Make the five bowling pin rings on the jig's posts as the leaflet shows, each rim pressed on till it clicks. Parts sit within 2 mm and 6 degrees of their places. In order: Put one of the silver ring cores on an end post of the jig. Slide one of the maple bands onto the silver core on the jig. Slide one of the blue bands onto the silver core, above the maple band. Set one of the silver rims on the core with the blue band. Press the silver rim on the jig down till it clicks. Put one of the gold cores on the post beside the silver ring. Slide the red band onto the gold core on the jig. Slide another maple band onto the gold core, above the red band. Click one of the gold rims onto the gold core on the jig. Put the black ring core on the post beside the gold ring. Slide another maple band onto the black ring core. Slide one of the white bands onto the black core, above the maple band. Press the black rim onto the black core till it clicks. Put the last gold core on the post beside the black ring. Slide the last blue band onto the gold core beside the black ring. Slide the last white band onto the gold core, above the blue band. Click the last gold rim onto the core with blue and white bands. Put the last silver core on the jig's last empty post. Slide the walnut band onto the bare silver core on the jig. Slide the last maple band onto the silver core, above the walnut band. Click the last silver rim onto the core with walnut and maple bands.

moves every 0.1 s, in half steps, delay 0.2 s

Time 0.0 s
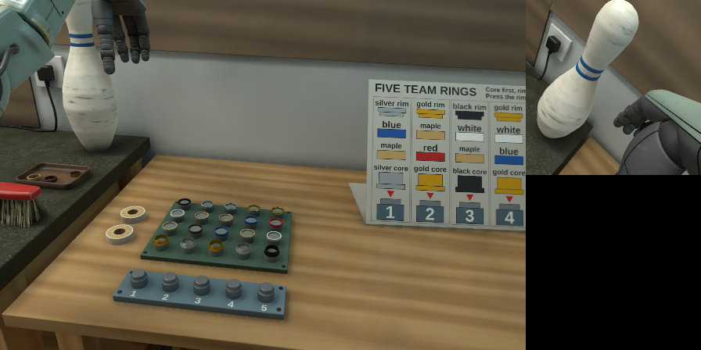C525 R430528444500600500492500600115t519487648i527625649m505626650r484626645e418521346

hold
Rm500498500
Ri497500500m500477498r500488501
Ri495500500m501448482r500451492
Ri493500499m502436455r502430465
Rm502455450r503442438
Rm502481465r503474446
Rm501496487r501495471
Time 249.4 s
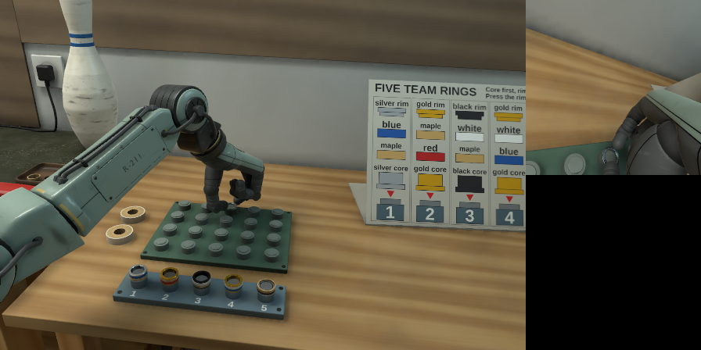C525 R489594416500600500572500570009t522535629i524574631m508553579r487549571e424562322

R498490502
R498490502
hold
hold
hold
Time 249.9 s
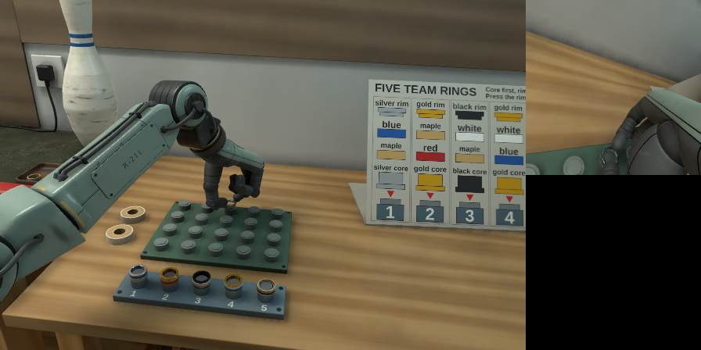C525 R489592416500600500572500570010t522535629i524573631m508554577r487550569e425562323

R502490498
R502482496
R503482488
R506484479
R509486469
R512488459
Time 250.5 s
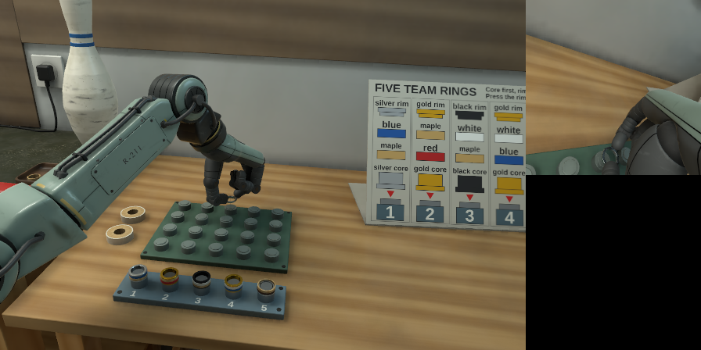C525 R490589415500600500572500570010t522535629i524573631m508554577r487550569e425562323

R515494444
R518496434
R525496423
R530498417
R529500411
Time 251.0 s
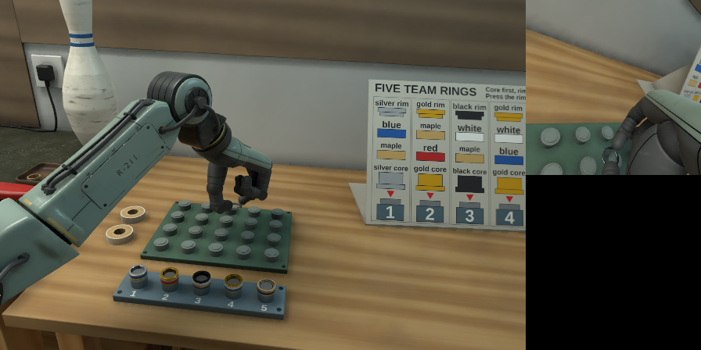C525 R494586399500600500572500570010t522535629i524573631m508554577r487550569e424565313

R529500409
R529500411
R528500413
R526502421
R523504429
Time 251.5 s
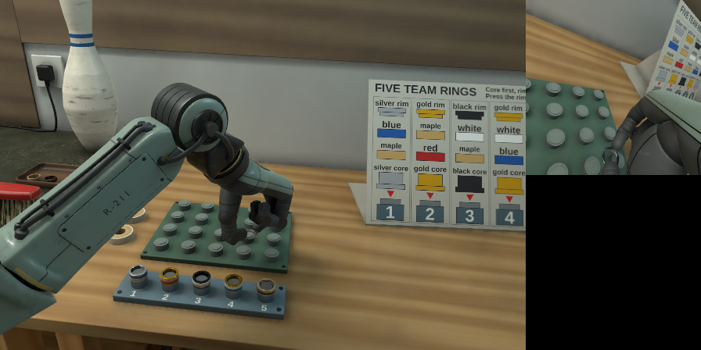C525 R502586375500600501572499570010t522535629i524573631m508554577r487550569e421568302

R518504442
R513504452
R511506465
R508510477
R505512485
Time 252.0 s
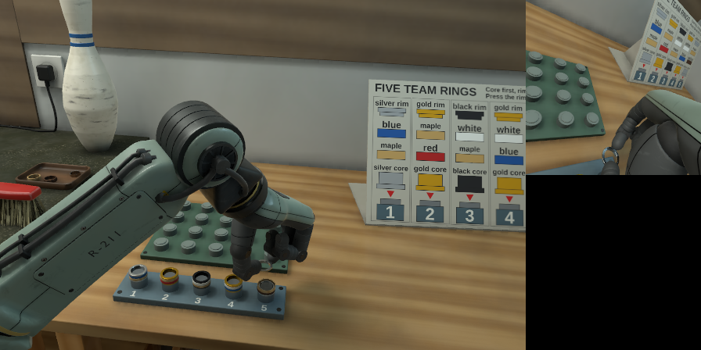C525 R507587358500600500571500570010t522535629i524573631m508554577r487550569e419569297

R501512494
R500506498
hold
hold
R500500498
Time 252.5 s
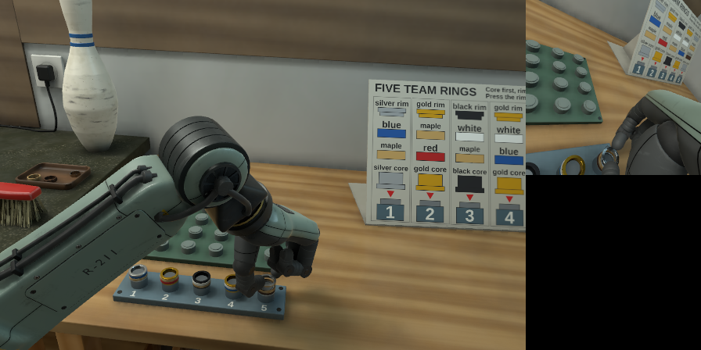C525 R507590355500600500572500570010t522535629i524573631m508554577r487550569e419569296

R500502498
R500504498
R500504498
hold
hold
hold
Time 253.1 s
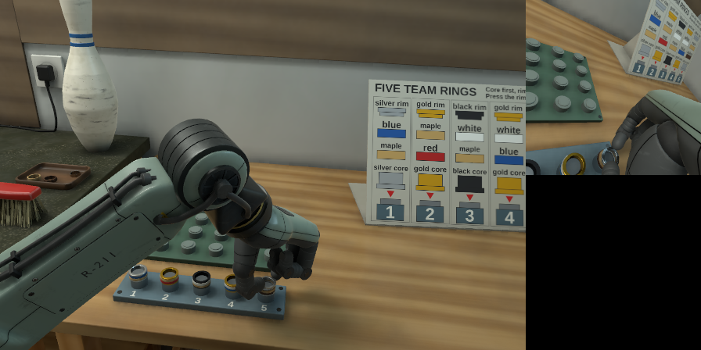C525 R507590355500600500572500570010t522535629i524573631m508554577r487550569e418569296

R500502500
hold
R500502500
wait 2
R500504500
R500506500
R500508500
R500510500
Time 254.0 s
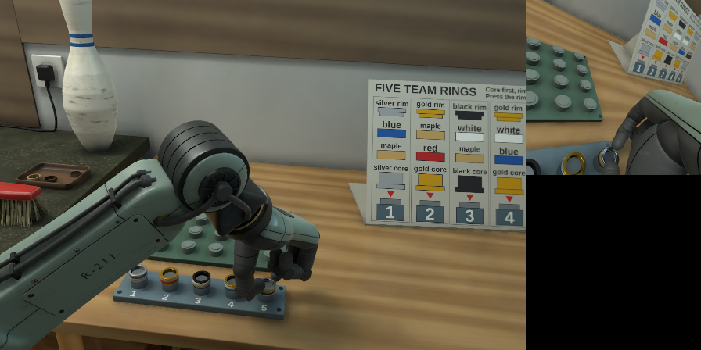C525 R507591355500600500572500570010t522535629i524573631m508554577r487550569e418569296

hold
R500510498
hold
hold
R500506498
R500502498
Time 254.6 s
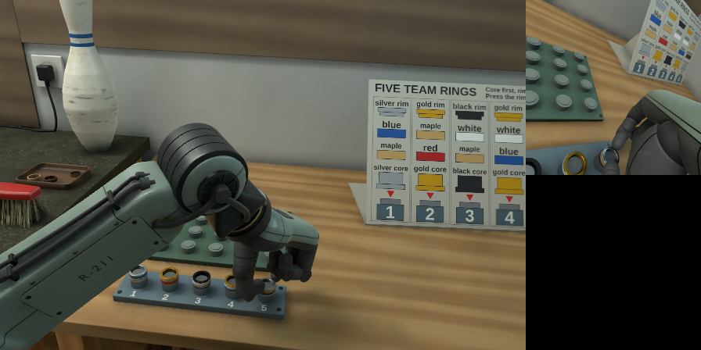C525 R507591355501600500572499570010t522535629i524574631m508554577r487550569e418570296

R500500498
R500498500
hold
R502496500
hold
hold
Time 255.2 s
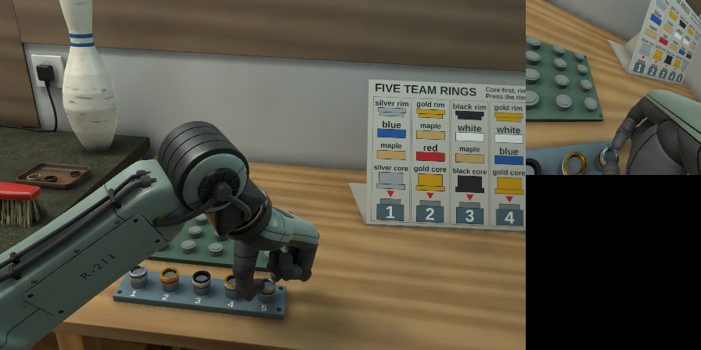C525 R507591355500600500572500570009t522535629i524573631m508554577r487550569e418569296

hold
R500502500t499502499i501495497
R500504500
hold
hold
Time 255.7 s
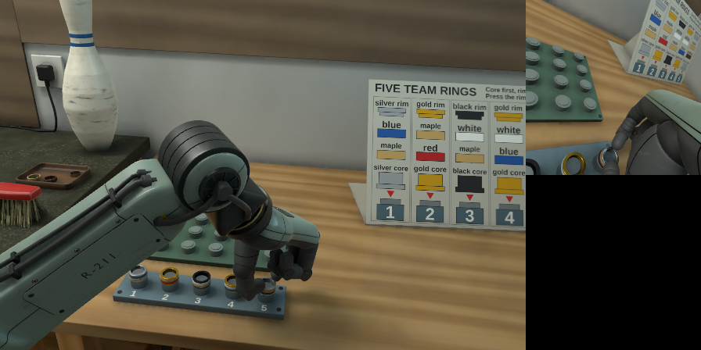C525 R507591355500600500572500570010t522535630i524573631m508554577r487550569e418569296

hold
Rt499501499i500498499
Rt500499500i500501500
hold
Rt500499500i500501500
Rt500498500i500502500
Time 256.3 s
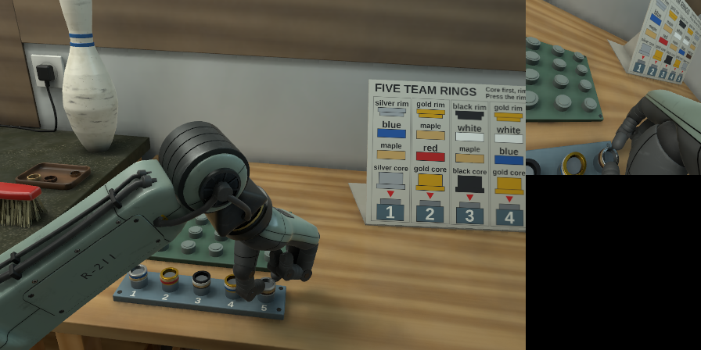C525 R507591355500600500572500570010t522535629i524573630m508554577r487550569e418569296

Rt500496500i499506500m500499505r500499504
Rt500493501i499509500m500500507r500499507
Rt500496499m500500507r500499507
Rt500499499m500500506r500499506
Rm500499505
